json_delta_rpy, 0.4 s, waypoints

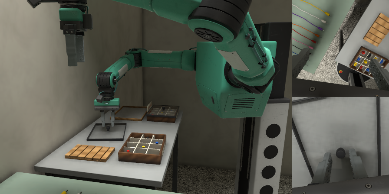R 577 -96 42, 0 0 -100, 100 -9 0, 32. L 622 342 374, 0 0 -100, 0 -100 0, 110. Camera 507 1000 419, -10 -97 -22, -99 10 -1

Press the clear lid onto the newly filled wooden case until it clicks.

{"right": {"position": {"x": -0.1, "y": 0.3, "z": -19.2}}}
